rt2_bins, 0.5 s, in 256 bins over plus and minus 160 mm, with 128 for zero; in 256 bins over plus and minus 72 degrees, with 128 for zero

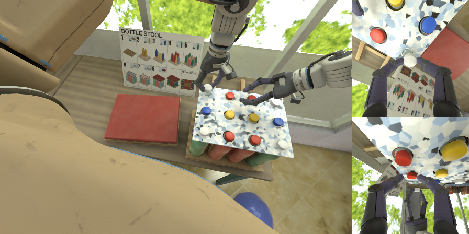R 478 -15 1056, -6 64 -77, -100 -9 0, 30, tips 0 -23 146, 0 24 147. L 435 114 1064, 0 0 -100, -84 54 1, 24, tips 0 21 145, 0 -20 146. Base. Head 31 61. Camera 74 32 1478, 41 25 -88, 52 -86 0

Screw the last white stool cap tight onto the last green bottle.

0 128 128 128 128 128 128 194 128 128 128 128 128 128 131 123 128 128 128 129 237 128 128 128 128 128 128 128 128 128 128 128
